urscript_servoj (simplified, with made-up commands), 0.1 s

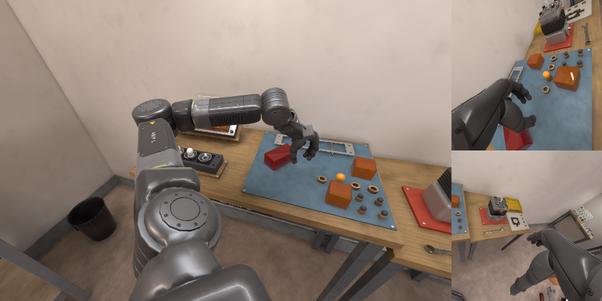R joints 122 26 -71 102 -95 107 -106, 433 -57 337, 0 0 -100, 100 0 0, 96, tips 15 -12 123, 21 106 124, 4 106 125, -13 107 122, -28 104 102. L joints 72 93 -62 118 75 -60 31, 426 429 93, 2 -1 -100, -100 -2 -2, 34, tips 15 -23 124, 24 -71 126, 6 -71 125, -10 -40 66, -22 -39 59. Torso joints 247. Base. Head 69 36. Camera 64 84 484, 25 76 -61, 93 -36 -8
right: servoj([2.1327, 0.4466, -1.2309, 1.7776, -1.6662, 1.8640, -1.8501])
right: rq_move(0)
right: set_thumb([0.015, -0.012, 0.123])
right: set_index([0.021, 0.106, 0.124])
right: set_middle([0.004, 0.106, 0.125])
right: set_ring([-0.013, 0.107, 0.122])
right: set_little([-0.028, 0.104, 0.102])
left: servoj([1.2502, 1.6299, -1.0905, 2.0614, 1.3105, -1.0385, 0.5382])
left: rq_move(166)
left: set_thumb([0.015, -0.023, 0.124])
left: set_index([0.024, -0.071, 0.126])
left: set_middle([0.006, -0.071, 0.125])
left: set_ring([-0.010, -0.040, 0.066])
left: set_little([-0.022, -0.039, 0.059])
set_torso([0.247])
set_base([0.000, 0.000, 0.0000])
set_head([1.2006, 0.6211])

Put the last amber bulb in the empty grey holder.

right: servoj([2.1295, 0.4476, -1.2319, 1.7791, -1.6669, 1.8621, -1.8496])
left: servoj([1.2599, 1.4353, -1.0706, 1.9649, 1.2577, -1.1053, 0.5134])
left: set_ring([-0.010, -0.040, 0.065])
left: set_little([-0.021, -0.039, 0.059])
set_torso([0.248])
set_base([0.000, 0.000, -0.0001])
